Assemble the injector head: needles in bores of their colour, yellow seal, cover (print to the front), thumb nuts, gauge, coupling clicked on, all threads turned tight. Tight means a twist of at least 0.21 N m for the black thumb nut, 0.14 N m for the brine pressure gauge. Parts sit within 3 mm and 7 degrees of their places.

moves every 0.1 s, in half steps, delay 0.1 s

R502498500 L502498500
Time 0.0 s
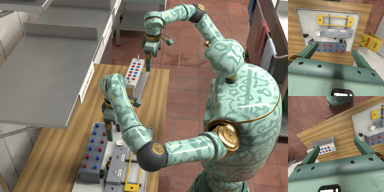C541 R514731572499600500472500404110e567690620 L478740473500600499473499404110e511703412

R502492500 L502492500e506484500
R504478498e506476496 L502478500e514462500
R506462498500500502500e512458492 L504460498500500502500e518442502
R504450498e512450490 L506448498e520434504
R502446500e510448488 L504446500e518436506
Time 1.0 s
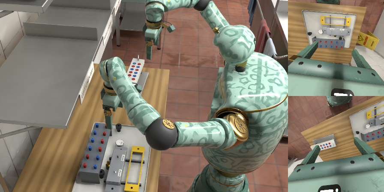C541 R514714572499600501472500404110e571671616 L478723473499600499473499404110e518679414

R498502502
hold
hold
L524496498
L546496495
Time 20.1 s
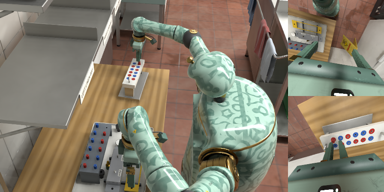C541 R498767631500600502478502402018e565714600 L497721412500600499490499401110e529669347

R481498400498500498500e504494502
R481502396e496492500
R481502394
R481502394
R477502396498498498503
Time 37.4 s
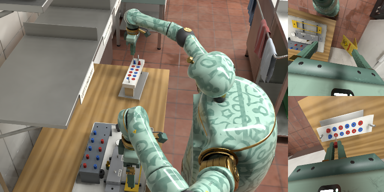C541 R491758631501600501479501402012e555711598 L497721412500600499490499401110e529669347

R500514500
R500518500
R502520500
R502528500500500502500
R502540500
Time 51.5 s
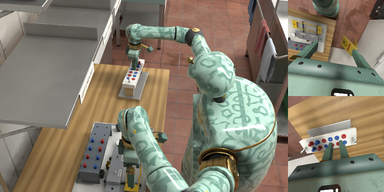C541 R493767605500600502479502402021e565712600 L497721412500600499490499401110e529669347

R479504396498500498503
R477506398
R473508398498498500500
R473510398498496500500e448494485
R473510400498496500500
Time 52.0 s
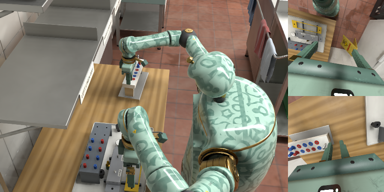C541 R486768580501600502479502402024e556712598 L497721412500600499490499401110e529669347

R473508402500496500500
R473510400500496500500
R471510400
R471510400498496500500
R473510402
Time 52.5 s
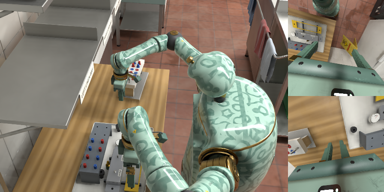C541 R478771552501600502482502402024e538712591 L497721412500600499490499401110e528669347

R473510402498496500500
R471510402
R471510400500496502500
R473510402500496502500
R473510402
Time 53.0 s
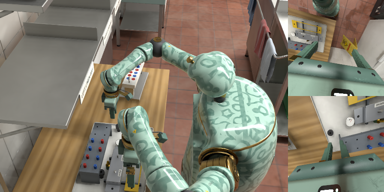C541 R469774522501600502486502401024e516712573 L497721412500600499490499401110e528669347

R471510402498496502500
R471510406
R475514426
R481516450
R488512476
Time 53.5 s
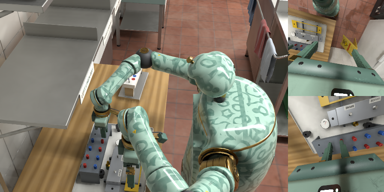C541 R462777499500600501488501401024e505714557 L497721412500600499490499401110e528669347

R496504494500498500500
hold
hold
R500510502
R498522504500502502500
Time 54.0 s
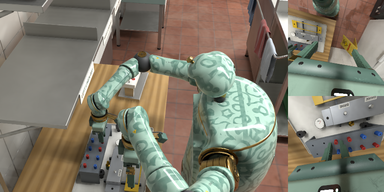C541 R460779496500600501489501401024e504716553 L497721412500600499490499401110e529669347

R498528504
R500524500
R500514498
hold
hold
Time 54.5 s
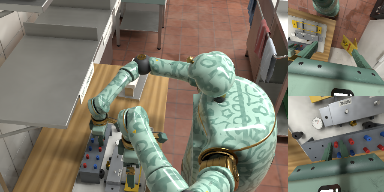C541 R460785496500600501488501401024e504719553 L497721412500600499490499401110e529669347

R502498502498500500485
hold
R500500500500500500500
hold
R502494500
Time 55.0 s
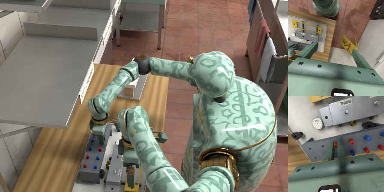C541 R460785496500600500488500401012e504719553 L497721412500600499490499401110e529669347

R502472500
R500446500
R502426500
R504418502
R506428510
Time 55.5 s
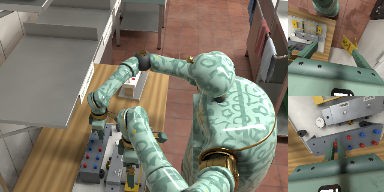C541 R460775496499600500488500401012e504712554 L497721412500600499490499401110e528669347

R512446526
R523470556
R533488584
R539496598
R541498602
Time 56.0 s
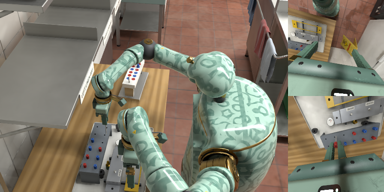C541 R466762511499600500488500401012e514705570 L497721412500600500490500401110e528669347

R539498602
R539498600
R539496600
R541492602502502500500
R541488602500504500500
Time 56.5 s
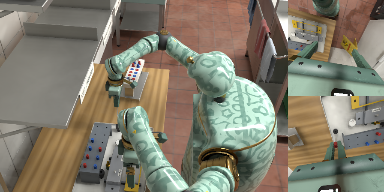C541 R477762538499600500488500401012e534706588 L497721412500600500490500401110e528669347

R539486600500504498500
R539486600502504498500
R539486600502506498500
R539486600
R539486602502504500500
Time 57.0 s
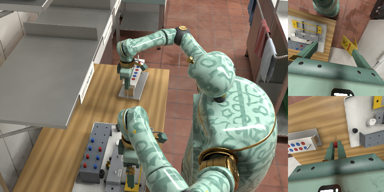C541 R487758563500600500484500401012e551707597 L497721412500600500490500401110e528669347

R539486602502506500500
R535484602500506498500
R529486602500504498500
R521490604502504500500
R507494608
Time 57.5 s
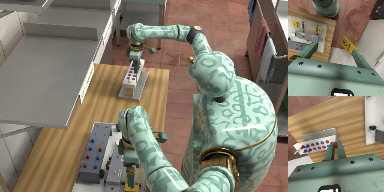C541 R497754594501600500479500402012e569710601 L497721412500600499490500401110e529669347

R497496610
R491498604
R489500592
R491514562
R496526532
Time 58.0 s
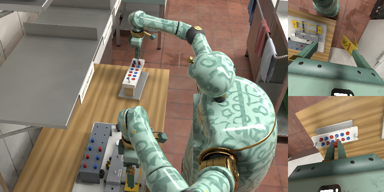C541 R497754621501600500478500402012e565710600 L497721412500600499490499401110e529669347

R498518512
hold
hold
R500500498
hold
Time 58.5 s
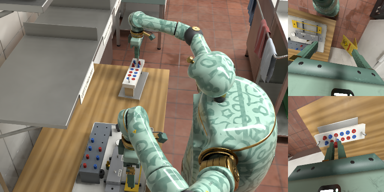C541 R497757623501600501479501402012e565710600 L497721412500600499490499401110e529669347

R500504500
R498508502
R498514502
R500516500
R500518500
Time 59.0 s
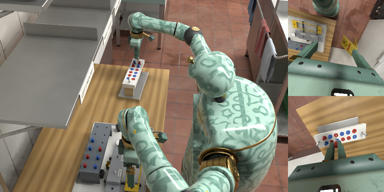C541 R496759623501600501479501402012e564711600 L497721412500600499490499401110e529669347

R500518500
R502524498502500500500
R502536498
R500544500
R500548500
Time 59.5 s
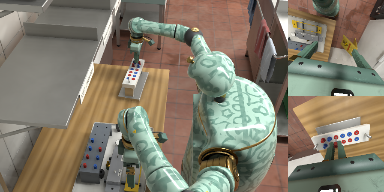C541 R496766623502600502479502402012e565712600 L497721412500600499490499401110e529669347

R500546500
R500542500
R502530500
R502514500
hold
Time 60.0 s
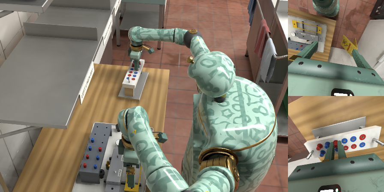C541 R496778623501600502479502402012e565714600 L497721412500600499490499401110e529669347

hold
R500498500500500500510
R500498500500500500506
hold
hold
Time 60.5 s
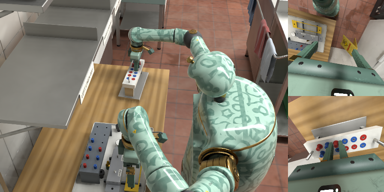C541 R496778623501600502479502402018e564714600 L497721412500600499490499401110e529669347

R502496500
R500472498
R498448492
R494446464
R489460434500500500503
R483478412
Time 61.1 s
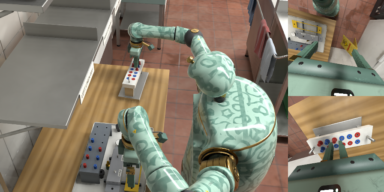C541 R495770620501600502479502402018e565713600 L497721412500600499490499401110e528669347

R481494398500500498503e486492500
R479500392
R477502392
R473506394
R467508394498498500500
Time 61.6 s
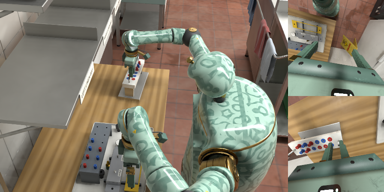C541 R489767593501600503479503402022e561712600 L497721412500600499490499401110e529669347

R463508396498496500500
R461510400498496500500
R459510400
R459510400498496500500e426492465
R459510400
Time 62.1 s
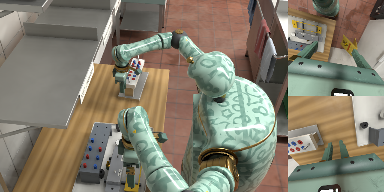C541 R477770562501600502481502402022e540711592 L497721412500600499490499401110e529669347

R459508400498496502500
R459510400
R459508400498496502500
R459508400
R459508402500496502500
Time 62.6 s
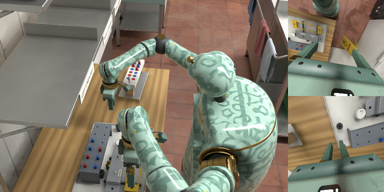C541 R466773535500600501485501401022e520711578 L497721412500600499490499401110e528669347

R459510402
R459510400498496502500
R459510400
R459510406
R465514424500498502500
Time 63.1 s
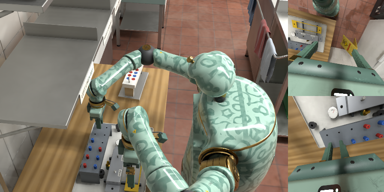C541 R455776510500600501487501401022e507712560 L497721412500600499490499401110e528669347

R473516448
R486510476
R496502496
R500500502
hold
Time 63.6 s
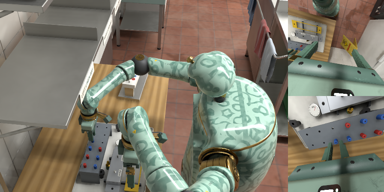C541 R449779498500600501488501401022e502715547 L497721412500600499490499401110e528669347

hold
hold
hold
R500498502
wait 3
R502512498500498500500
R502526498500498498500
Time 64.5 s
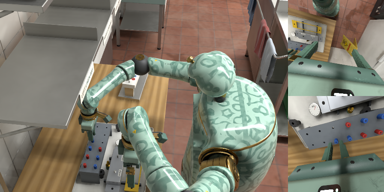C541 R449779498499600501488501401022e502715547 L497721412500600499490499401110e528669347

R502530498
R502526500
R500514500
hold
hold
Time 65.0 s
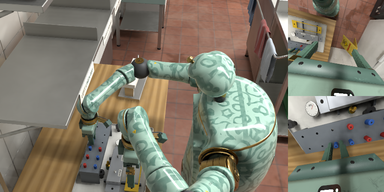C541 R449785498500600501489501401022e502719546 L497721412500600499490499401110e528669347

R502500500500500500487
hold
hold
hold
R500494500
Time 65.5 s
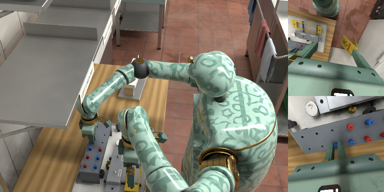C541 R449786497500600501489501401012e502719546 L497721412500600499490499401110e528669347

R500472500500500500497
R502448500
R502428500
R504420502
R506426508
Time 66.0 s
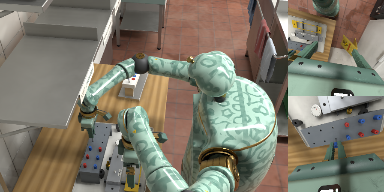C541 R449771498500600501489501401012e502710548 L497721412500600499490499401110e528669347

R512442520
R525468546
R539488574
R547498589
R549498593
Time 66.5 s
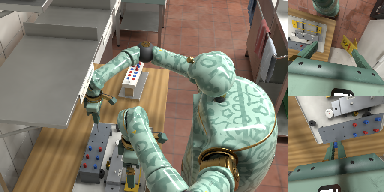C541 R457763512500600501489501401012e509705563 L497721412500600499490500401110e528669347

R551498593
R551498595
R551500595
R549500595
R549498595500500500500
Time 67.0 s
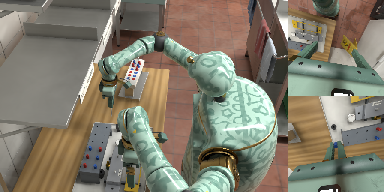C541 R471762538500600501489501401012e527706584 L497721412500600500490500401110e528669347

R549494595
R547492595500502498500
R547490595502504498500
R545486595502506498500
R543482594500506498500
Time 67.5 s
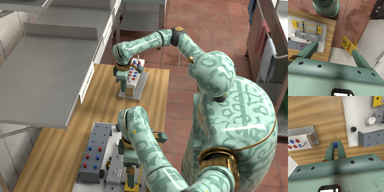C541 R482760561500600501487501401012e545707594 L497721412500600500490500401110e528669347

R545482595500506500500
R545484595502506500500
R541484594502506498500
R535484596502506498500
R519486600502506500500
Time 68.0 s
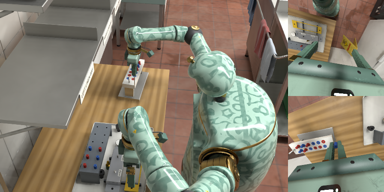C541 R495755589501600501481501402012e566709600 L497721412500600499490500401110e528669347

R503490602
R485494602
R471496602
R467498596
R471502582
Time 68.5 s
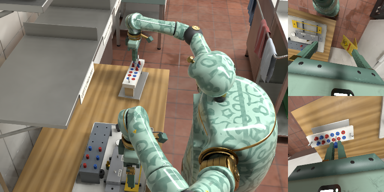C541 R493753614501600500479501402012e564709600 L497721412500600499490499401110e528669347

R479514554
R490526528
R496520510
hold
hold
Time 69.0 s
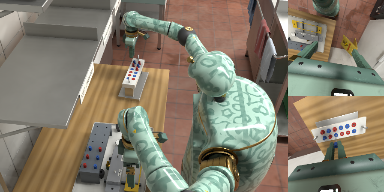C541 R489758625502600501479501402012e556710598 L497721412500600499490499401110e528669347

hold
hold
hold
R500506500
R500512500
R500514500
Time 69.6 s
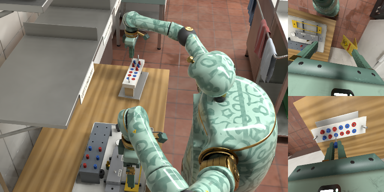C541 R489758625501600501479502402012e557710598 L497721412500600499490499401110e528669347

R500516500
R502520500
R502522500
R500530500500502502500
R500540500
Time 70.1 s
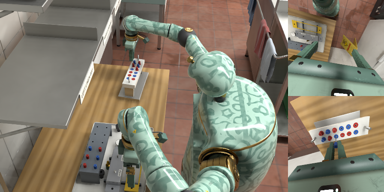C541 R489764625501600501479502402012e557712599 L497721412500600499490499401110e528669347

R502544500
R502546500
R500544500
R500536500
R502520500
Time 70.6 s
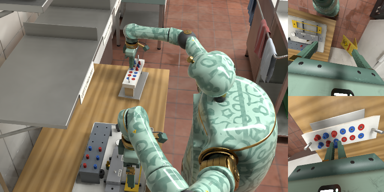C541 R489777625501600501479501402012e557715599 L497721412500600499490499401110e528669347

R502506500
hold
hold
R500500500500500500506
hold
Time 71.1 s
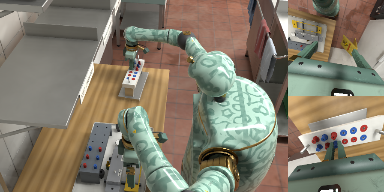C541 R490778625501600501479501402012e557715599 L497721412500600499490499401110e528669347

hold
R502498500
R502484500
R500458498
R496444480e506480502
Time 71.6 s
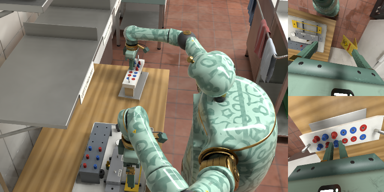C541 R490776625501600501479501402018e557715599 L497721412500600499490499401110e528669347

R491450452e506478502
R487466426500500498503
R483484406
R481498396
R479502394
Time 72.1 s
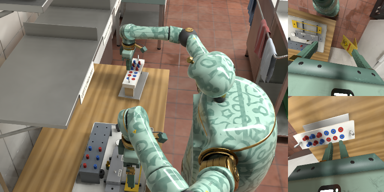C541 R486767607501600502478502402021e558711599 L497721412500600499490499401110e529669347

R479504392
R479506392498498500500
R481508394498496500503
R481508396
R481510396498498498500
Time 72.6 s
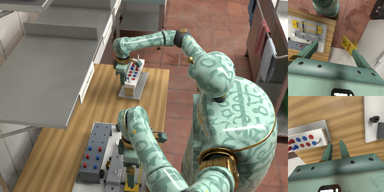C541 R479768578500600502480502402024e551711597 L497721412500600499490499401110e528669347

R481510394498496498500
R481510394e442494471
R481508396500496500500e442488467
R481508396e436494459
R481510396498498500500
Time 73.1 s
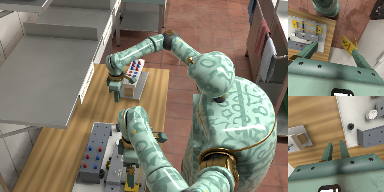C541 R473771549501600502483502401024e535710590 L497721412500600499490499401110e529669347

R481510396498496502500
R479508396
R479508398500498500500
R481508396498496500500
R481510396
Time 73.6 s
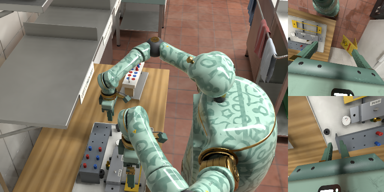C541 R467774518501600501486501401024e514710571 L497721412500600499490499401110e528669347

R481510396
R481510396500496500500
R479508396
R479512410498498502500
R481516434498498502500
